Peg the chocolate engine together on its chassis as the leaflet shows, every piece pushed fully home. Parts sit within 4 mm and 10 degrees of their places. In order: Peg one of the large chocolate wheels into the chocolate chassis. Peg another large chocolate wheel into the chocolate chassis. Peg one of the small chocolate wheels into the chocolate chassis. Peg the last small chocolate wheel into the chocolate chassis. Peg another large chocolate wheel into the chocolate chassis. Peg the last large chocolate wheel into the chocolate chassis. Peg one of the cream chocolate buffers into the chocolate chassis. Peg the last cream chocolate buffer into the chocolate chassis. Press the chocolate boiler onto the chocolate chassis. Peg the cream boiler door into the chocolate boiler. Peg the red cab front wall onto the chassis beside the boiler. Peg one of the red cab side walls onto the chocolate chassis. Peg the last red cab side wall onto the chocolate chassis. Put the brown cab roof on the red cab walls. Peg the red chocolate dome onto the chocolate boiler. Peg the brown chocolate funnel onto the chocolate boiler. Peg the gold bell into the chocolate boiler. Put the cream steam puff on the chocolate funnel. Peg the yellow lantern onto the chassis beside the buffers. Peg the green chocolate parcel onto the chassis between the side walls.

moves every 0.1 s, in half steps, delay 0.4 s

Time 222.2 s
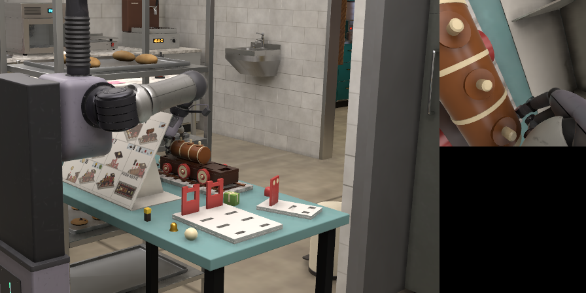C513 R464626802508584554437546437038t512504604i512574606m505537556r491535550e479564723

hold
Rm500500501
hold
hold
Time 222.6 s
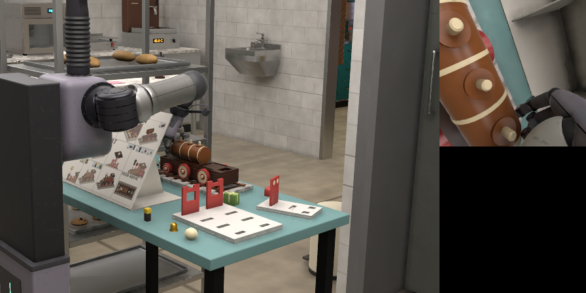C513 R464626802508584554437546437038t513504604i513574606m505536562r491534555e479564723

R497488495
R496468491t500499500i500501500
R502442479498504500500t500494500i500507500e518472480
R511420465494512501500
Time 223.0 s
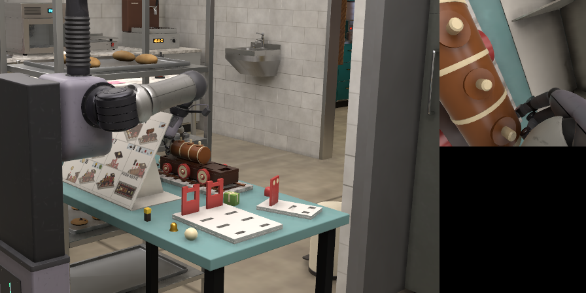C513 R464626802508584554437546437038t513504604i513574606m505537562r491534555e479564723

R537424441490524502500
R570446416485534505500
R599472398481546508500
R613486387478554511500
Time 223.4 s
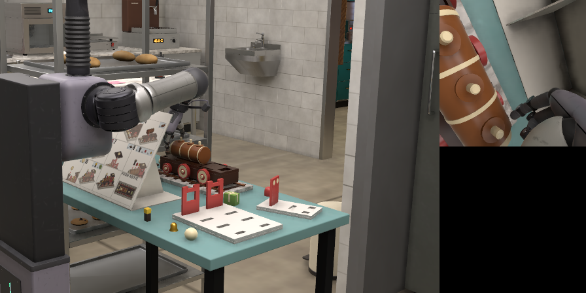C513 R465617799510585552435545439046t513499604i512580606m505537562r491534555e481560721

R619494384476562513500e563492399
R618496382475566515500e557502398
R621496383475570519500
R621498383476572521500
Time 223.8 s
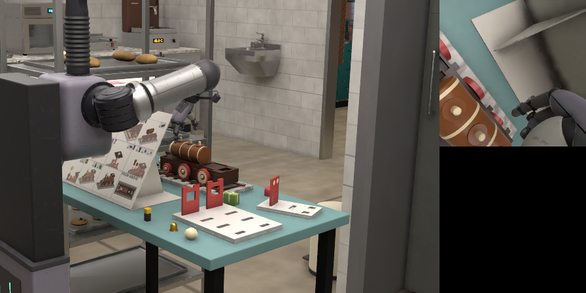C513 R478612785517589542422538451048t513498604i513581606m505537562r491534555e491554708

R623498383478572523500
R622498381481572524500
R622498381483570526500
R624498380487568527500e518526419
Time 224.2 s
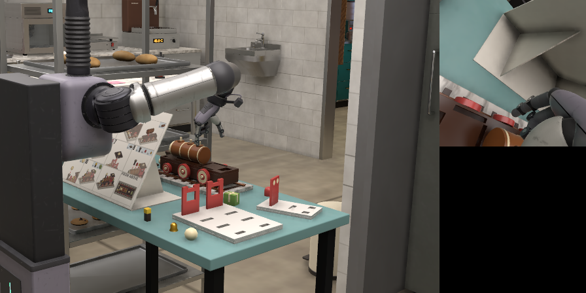C513 R498612765520595523405524480048t513498604i513581606m505537562r491534555e499555691

R623502383489562527500e513532432
R623510383493558524500
R610520391494548522500
R591532408497538515500
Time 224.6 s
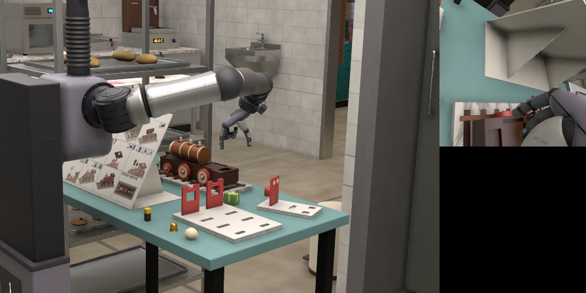C513 R521612743510599506403508521048t513498604i513581606m505537562r491534555e503557677

R564538436498526511500
R537544462
R515536483498508502500
hold
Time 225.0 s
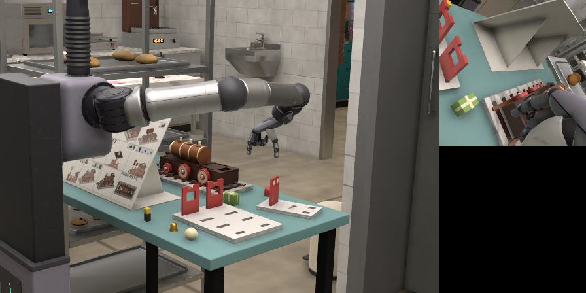C513 R536615728499600502410498544048t513498604i513581606m505537562r491534555e505563670

R500508498
hold
hold
hold
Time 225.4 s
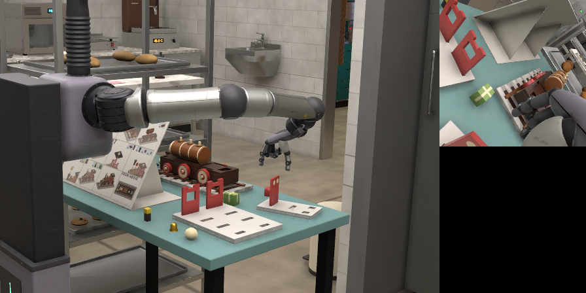C513 R541621723497600502413496550048t513498604i513581606m505537562r491534555e505567671

hold
hold
R496498501
R496498503
hold
hold
R496498501
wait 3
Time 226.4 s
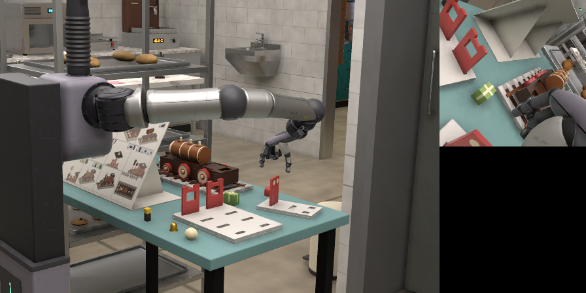C513 R541621723497600502414497550048t513498604i513581606m505537562r491534555e505567671

Rt500499500m500500501
Rt500497500i502503500m499501511
Rt500495500i505506499m499513530
Rt500493499i506507499m499539539
Ri505505499m501549529
Rm501534512
Rm501520501
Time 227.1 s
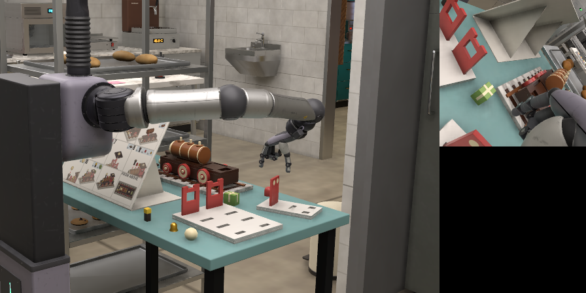C513 R541621723497600502414497550057t513494604i516585605m504542585r491534555e505567671

Rt500499500
hold
hold
R498500500t500501500i500499500m500499500
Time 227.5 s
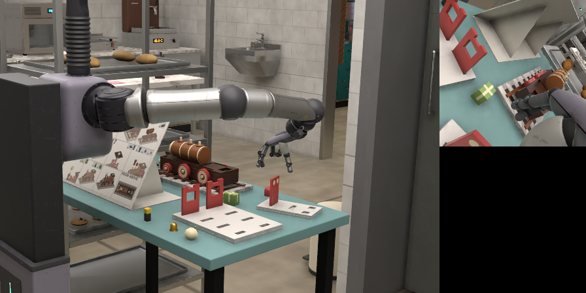C513 R541621723497600502414497550080t513490603i519587605m505584606r491534555e505567671

R500514502500500502500t500509501i500491500m500490500
R501530504t500513501i500489500m500488500
R501540504t500512501m500488500
R500542502i501491499m500488500
R498536500t500504499i501488500m500488500
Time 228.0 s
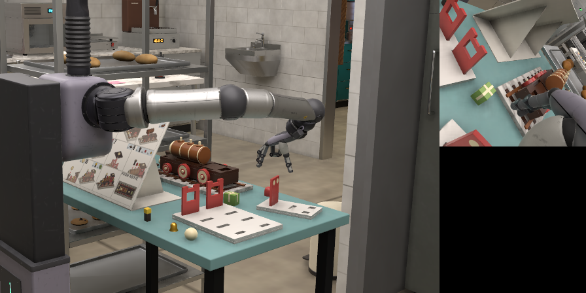C513 R541622723497600502414496550080t513491603i519584606m505586605r491534555e505567671

R498528500t500503498i500488500m500488500
Rt500508499i500488500m500488500
Rt500510500i500488500m500488500
Rt500512500i500495500m500495500
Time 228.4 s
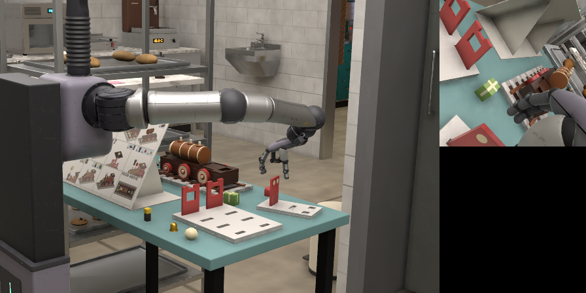C513 R541628723496600502414495550055t513504606i520572605m505572605r491534555e505571673

Rt500504500i500495500m500495500
Rt500504500i500495500m500495500
Rt500504500i500495500m500495500
Rt500505500i500494500m500495500
